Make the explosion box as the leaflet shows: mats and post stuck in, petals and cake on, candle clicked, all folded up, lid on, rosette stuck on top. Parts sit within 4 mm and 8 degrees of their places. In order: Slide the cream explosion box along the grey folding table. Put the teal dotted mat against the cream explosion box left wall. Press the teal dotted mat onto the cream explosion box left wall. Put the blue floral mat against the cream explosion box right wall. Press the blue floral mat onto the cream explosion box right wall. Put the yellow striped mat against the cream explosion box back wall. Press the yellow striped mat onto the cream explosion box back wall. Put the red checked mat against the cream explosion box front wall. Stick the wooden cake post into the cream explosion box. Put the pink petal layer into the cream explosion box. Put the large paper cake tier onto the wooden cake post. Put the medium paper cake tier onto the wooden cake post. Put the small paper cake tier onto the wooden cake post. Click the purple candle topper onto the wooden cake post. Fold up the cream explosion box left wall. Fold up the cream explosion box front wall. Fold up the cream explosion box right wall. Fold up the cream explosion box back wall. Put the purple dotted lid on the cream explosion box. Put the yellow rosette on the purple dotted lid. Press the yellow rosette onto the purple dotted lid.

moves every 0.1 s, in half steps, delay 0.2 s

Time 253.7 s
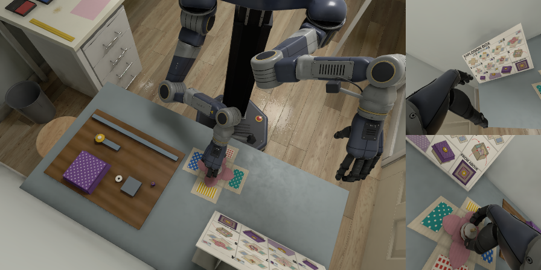C564 R515745334499600500460500408043t515518624i524576626m506576626r490541559l479540553e470721408 L591658314500600500513500599096t515512623i521394624m504394625r487393622l472396602e549650379

Rr500500502
Rr500500502l501500502
Rr500500502
Rl500500502
R502496501i500499500m501499500
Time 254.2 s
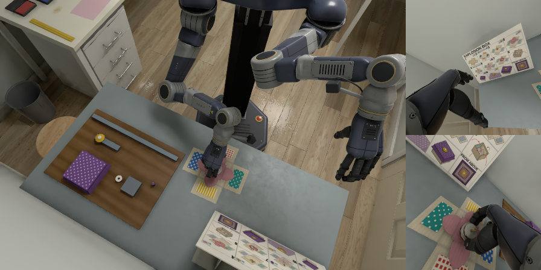C564 R515745334499600500460500408044t515517624i524576626m506576626r490540565l479539558e470721408 L591658314500600500513500599096t515512623i521394624m504394625r487393622l472396602e549650379

R502482501t501505499i500497499m500497499
R499464502t500502500i500498500m500498500
R492454501t500505499i500497499m500497499l501500500e490480478
R480450499500498500500t500499500i500500501m501500500
R450460497500494500500
